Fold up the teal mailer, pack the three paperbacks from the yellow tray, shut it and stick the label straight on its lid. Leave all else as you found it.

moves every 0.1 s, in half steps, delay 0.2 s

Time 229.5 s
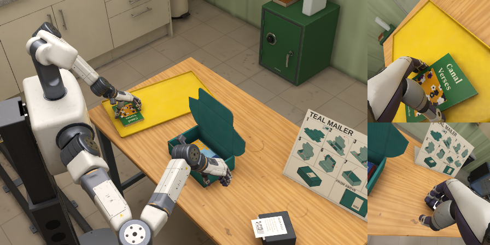C543 R510823514500600500593500536030t516524625i521569625m504569625r488570621l473572609e450785431 L411877674500600500411500454096t515517621i521400625m504391624r488392620l472394601e335769685

Lt500497501i500500501m500500501r500507500l500504502
Lt500487505i500512503m500498501r500501500
L498504499t500479506i500516503m500499501r500501500
Lt500477506i500514501m500503500r500504501
hold
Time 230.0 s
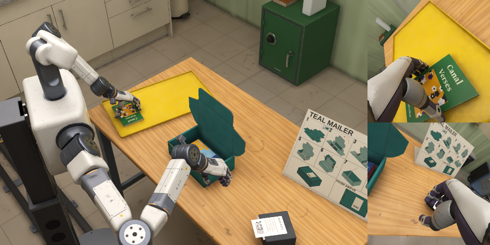C543 R510823514500600500593500536030t516524625i521569625m504569625r488570621l473572609e450785431 L411876673500600500411500454096t515516621i521399625m504398626r487399621l472404607e335769685

hold
Lm500503501
hold
hold
hold
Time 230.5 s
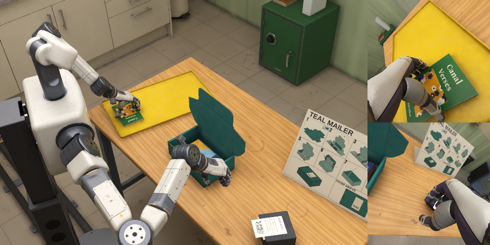C543 R510823514500600500593500536030t516524625i521569625m504569625r488570621l473572609e450785431 L411876673500600500411500453096t515515621i521400624m504398625r487400621l472404607e335769685

hold
L500494500
L499476502
L501448503
L500422500
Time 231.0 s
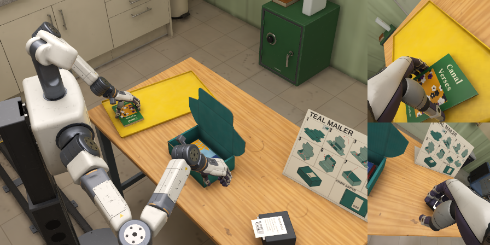C543 R510823514500600500593500536030t516524625i521569625m504569625r488570621l473572609e450785431 L411876673500600500411500454096t515515622i521400624m504399626r487399621l472404607e335769685

L507408492
L516400482
L537418463500498500500
L559450441
L574480425500496500500
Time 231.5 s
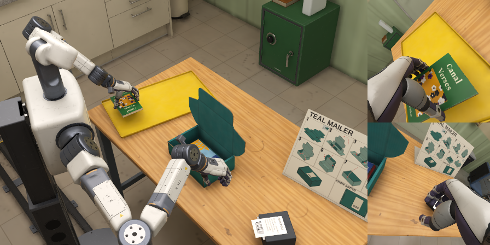C543 R510823514500600500593500536030t516524625i521569625m504569625r488570621l473572609e450785431 L412857672500600500412500453096t515515622i521400624m504399626r487399621l472404607e327759681

L580496419t500480504i499513502
L583500417500496500500
L580500419500496500500e615586515
L580500419500494500500e624582506
L580500419e628576494
